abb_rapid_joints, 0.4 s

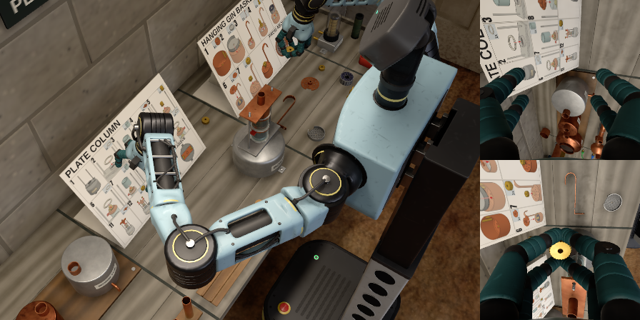R joints 62 69 -53 129 79 -98 -124, 416 -258 319, 19 -1 -98, -98 3 -19, 0, tips 19 -4 131, 19 7 132, -19 5 130, -19 -6 130. L joints 94 69 -93 113 75 -78 45, 512 304 303, 34 6 -94, -94 2 -34, 79, tips 19 48 131, 19 -47 131, -19 -48 131, -19 48 131. Torso joints 774. Base. Camera -86 756 1358, 32 -48 -82, -83 -56 0
T_ROB_R: MoveAbsJ [61.8,69.1,-52.8,128.7,79.0,-98.4,-124.0], vmax, fine, tool0;
T_ROB_R: g_MoveTo 0.0;
T_ROB_R: Set_thumb [19.2,-3.9,130.6];
T_ROB_R: Set_index [18.6,6.8,131.6];
T_ROB_R: Set_middle [-18.6,5.4,130.4];
T_ROB_R: Set_ring [-18.6,-5.7,130.4];
T_ROB_L: MoveAbsJ [93.8,68.8,-93.0,112.7,74.7,-78.1,45.4], vmax, fine, tool0;
T_ROB_L: g_MoveTo 79.4;
T_ROB_L: Set_thumb [18.6,48.1,130.9];
T_ROB_L: Set_index [18.6,-47.5,131.2];
T_ROB_L: Set_middle [-18.6,-48.0,131.3];
T_ROB_L: Set_ring [-18.6,47.6,131.1];
Set_torso [774.5];
Set_base [0.0,0.0,0.0];

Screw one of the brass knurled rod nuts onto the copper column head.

T_ROB_R: MoveAbsJ [74.1,51.9,-62.0,122.8,85.9,-106.7,-149.9], vmax, fine, tool0;
T_ROB_R: Set_thumb [19.0,6.3,125.5];
T_ROB_R: Set_index [18.6,-11.1,122.6];
T_ROB_R: Set_middle [-18.6,-8.9,123.0];
T_ROB_R: Set_ring [-18.6,8.6,123.0];
T_ROB_L: MoveAbsJ [93.8,68.8,-93.0,112.8,74.8,-78.1,45.3], vmax, fine, tool0;
T_ROB_L: g_MoveTo 79.3;
T_ROB_L: Set_thumb [18.6,47.7,130.7];
T_ROB_L: Set_index [18.6,-47.8,131.2];
T_ROB_L: Set_middle [-18.6,-48.4,131.2];
T_ROB_L: Set_ring [-18.6,47.8,131.1];
